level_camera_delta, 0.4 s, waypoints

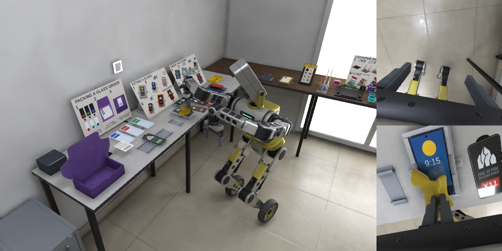R 0 930 1779, -1 100 0, 54 0 84, 6. L 145 900 1285, 0 100 0, -63 0 78, 110. Base. Camera 1021, 0 53 85, 100 0 0

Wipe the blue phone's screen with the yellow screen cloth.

R500511500500500499499 L500500500 B500500500
